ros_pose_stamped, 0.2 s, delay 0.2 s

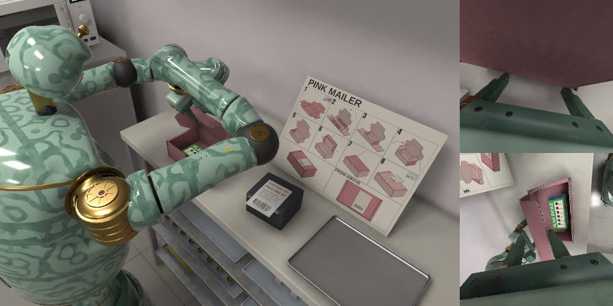R 463 -33 225, 45 8 -89, -89 3 -45, 47. L 563 38 58, -23 -17 -96, -1 98 -18, 105. Base. Camera -44 -702 775, 52 56 -65, 73 -68 0
right_pose: {position: {x: 0.4632, y: -0.0335, z: 0.2252}, orientation: {x: -0.684, y: 0.691, z: -0.134, w: 0.191}}
right_gripper: {position: 0.0472}
left_pose: {position: {x: 0.5630, y: 0.0378, z: 0.0584}, orientation: {x: -0.006, y: -0.989, z: 0.088, w: 0.115}}
left_gripper: {position: 0.1054}
base: {forward: 0.0000, left: 0.0000, turn_left: 0.000}

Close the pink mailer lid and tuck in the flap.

right_pose: {position: {x: 0.4741, y: -0.0326, z: 0.2250}, orientation: {x: -0.682, y: 0.691, z: -0.131, w: 0.201}}
left_pose: {position: {x: 0.5628, y: 0.0382, z: 0.0587}, orientation: {x: -0.006, y: -0.989, z: 0.088, w: 0.115}}
base: {forward: 0.0001, left: -0.0001, turn_left: 0.000}
